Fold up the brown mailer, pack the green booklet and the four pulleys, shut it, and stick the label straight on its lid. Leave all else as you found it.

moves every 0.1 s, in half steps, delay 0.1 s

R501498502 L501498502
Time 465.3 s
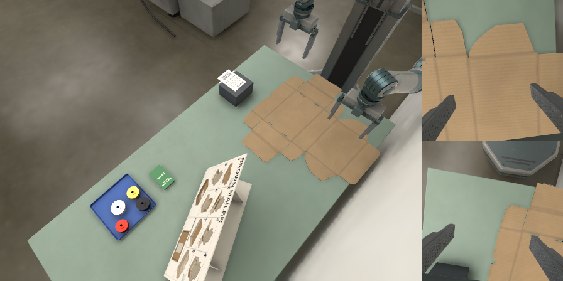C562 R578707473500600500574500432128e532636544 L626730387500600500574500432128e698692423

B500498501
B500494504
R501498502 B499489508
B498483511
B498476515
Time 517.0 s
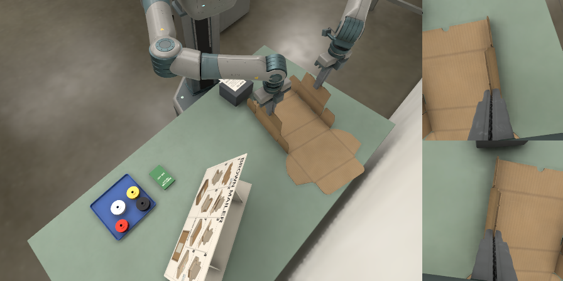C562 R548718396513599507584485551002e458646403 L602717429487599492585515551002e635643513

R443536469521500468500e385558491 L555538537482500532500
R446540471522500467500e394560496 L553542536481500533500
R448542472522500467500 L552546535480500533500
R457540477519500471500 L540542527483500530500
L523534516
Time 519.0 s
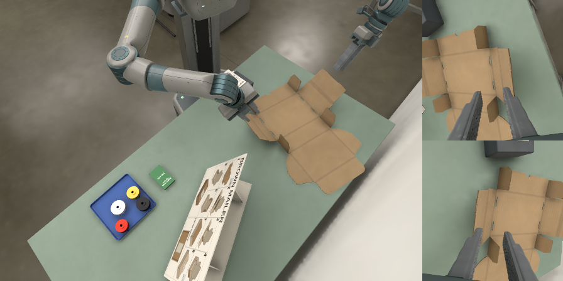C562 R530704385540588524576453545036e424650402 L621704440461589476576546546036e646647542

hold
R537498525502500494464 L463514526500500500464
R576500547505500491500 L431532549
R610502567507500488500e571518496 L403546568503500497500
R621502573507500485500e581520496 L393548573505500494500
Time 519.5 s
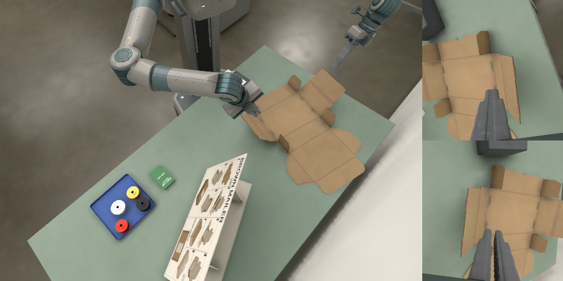C562 R539704391543586526574450544000e430652401 L613708446461589476576546546000e647649547

R622510575507500485500e587524499 L394546569511500483500
R619522572507500485500e586536503 L397542563519502471500
R612542569507500488500e586540506 L399540557523502462500
R606560566506500489500 L403540555526500459500
R600572564505500491500 L407542553527500458500
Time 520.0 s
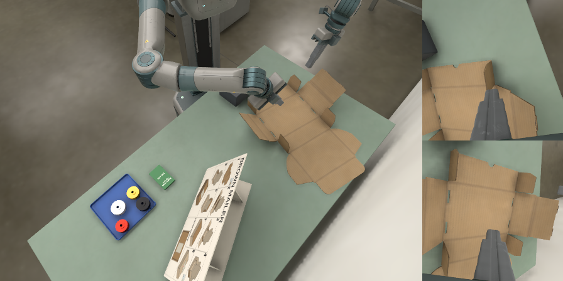C562 R563710405550581530570442542000e446657402 L593717458478597487583525550000e646646542

R597580562505500491500 L415546550526500459500
R595582560504500493500 L433566538519500467500
R593586561504500493500 L451590525513500477500e469530412
R591588559501500493500 L475606508507500488500
R589590558502502494500 L491604498
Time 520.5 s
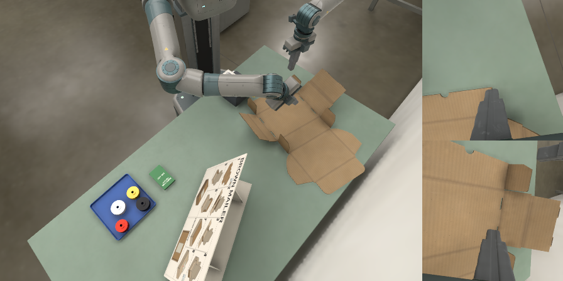C562 R580725415553578533567438541000e459667405 L581729465499600499585501552000e641646526

R585596554 L499576494
R574598548e578560544
R553590536e562552538
R529574521498500499500e540546530
R511548509e520530519
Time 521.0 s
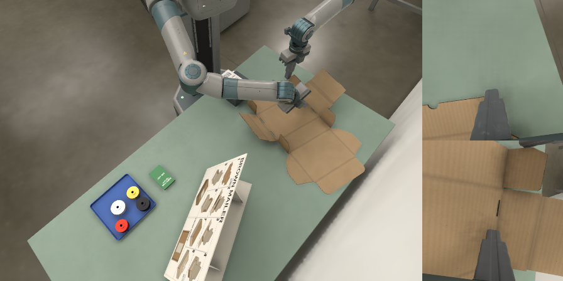C562 R596746425554577534566436540000e476681413 L580741464500600500585500552000e639654522

R503524503 L498496499
L504488493
L511478480
L521460465
L527446455
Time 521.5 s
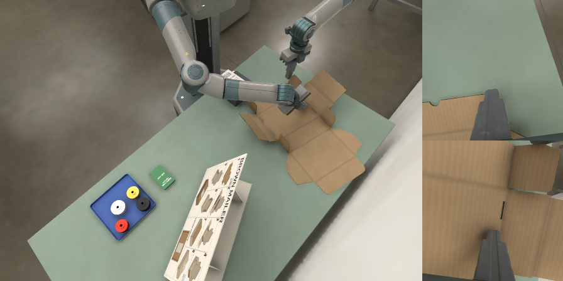C562 R597747425555576533565435540000e476682414 L581739462500600500585500552000e639652521

L535442438
L541448428e486466473
L543464416
L547484412
R496512505 L547506412
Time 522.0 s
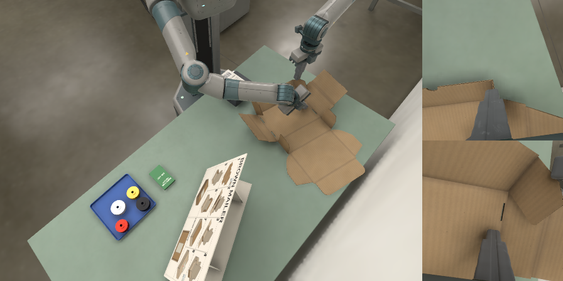C562 R597747425556576533565435540000e476682414 L588729450500600501585500552000e638647518

L546516416
L539494431497500497500
L535464441495500496500
L546452429491500495500e483474473
L558462410488500493500
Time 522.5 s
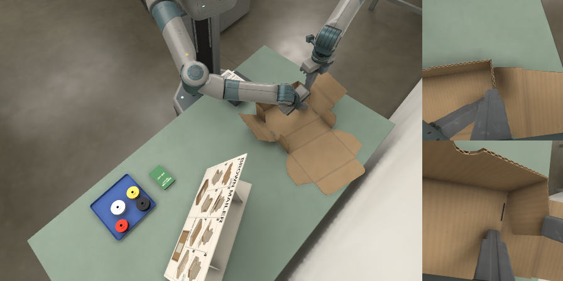C562 R597747425556576533565435540000e476682414 L597726434501600499585500552000e633646511

L568480392486500491500
L574488382485500490500
L575490380483500489500
L578494380483500489500e456508443
L577502382486500491500
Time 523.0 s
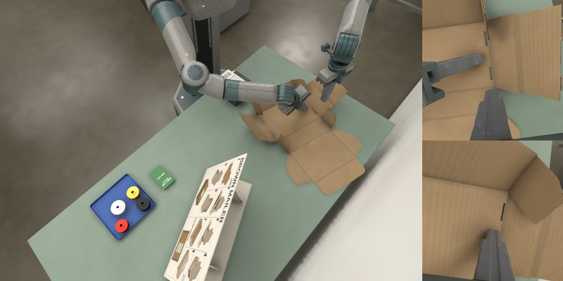C562 R597747425556576533565435540000e476682414 L612723412506599490585500552000e627646501

L573514386489500494500
L562542403
L545570426
L525590461
L508594491
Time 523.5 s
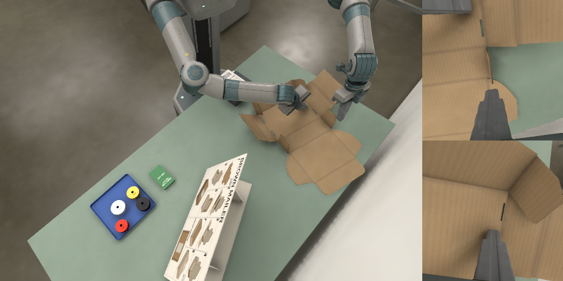C562 R597747425556576533565435540000e476682414 L623732393508599486585500552000e615654488

L493562515e502532504
L486518527
L475476539
L466458555
L455454567
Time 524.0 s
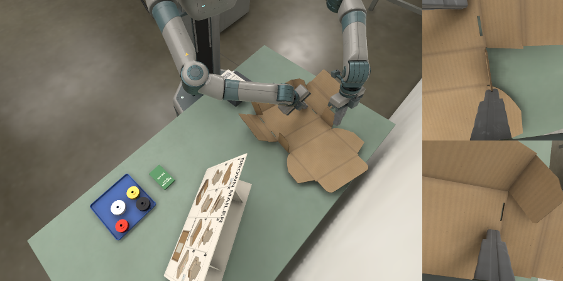C562 R597747425556576534565435540000e476682414 L622736396510598484585500552000e617655490

L451456576
L444472584e542472547
L443490585
L443510585
L447522581
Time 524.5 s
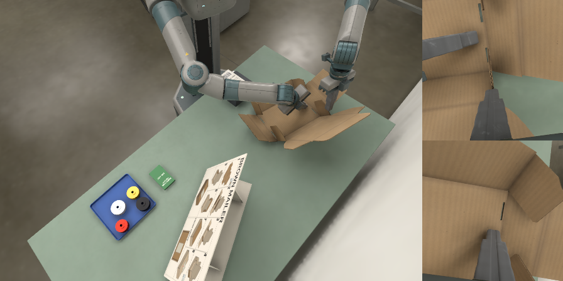C562 R597747425555576534565435540000e476682414 L612728410510598484585500552000e627648501

L460526558
L476524535
hold
hold
hold
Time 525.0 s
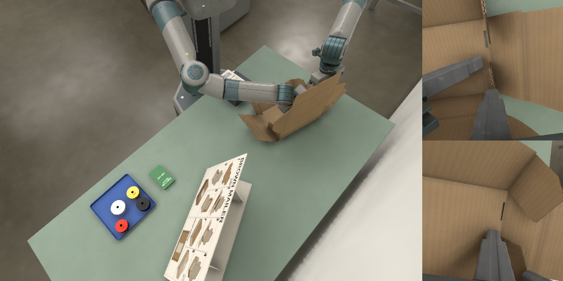C562 R597747425555576534565435540000e476682414 L607732418510598484585500552000e631649507

R481480495495500506500
R461448491491500514500
R427422482485500524500
R401408476479500532500e462384458
R382412470475500539500e465376464
R373414468474500544500e469376472
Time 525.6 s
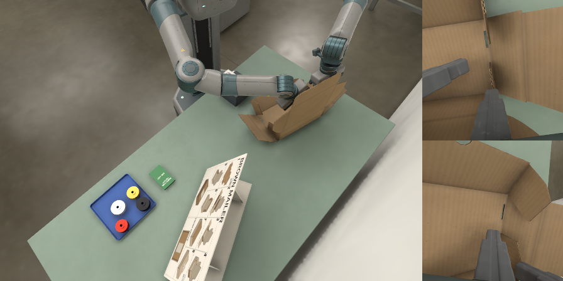C562 R588738423548583528571445544000e472671409 L607732418509598485585500552000e631649507

R367420466474500544500e464382478
R362426467474500544500e464390484 Le497514495
R354440470474500544500e460402488 Le495504493
R349454472476500545500e462416492
R354478476477500541500e461438494
